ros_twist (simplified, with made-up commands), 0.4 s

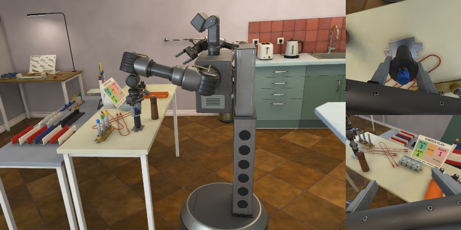R 330 -521 329, 79 44 -42, 58 -74 32, 110. L 520 7 99, 0 0 -100, 35 94 0, 47. Base. Camera -52 1531 682, 21 -91 -35, -98 -20 -6

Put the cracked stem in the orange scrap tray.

right_twist: {linear: {x: 0.132, y: 0.118, z: -0.065}, angular: {x: 0.30, y: 0.37, z: 0.02}}
right_gripper: {position: 0.099}
left_twist: {linear: {x: -0.003, y: 0.001, z: 0.130}, angular: {x: 0.00, y: 0.00, z: 0.00}}
left_gripper: {position: 0.037}
cmd_vel: {linear: {x: 0.000, y: 0.000}, angular: {z: 0.000}}
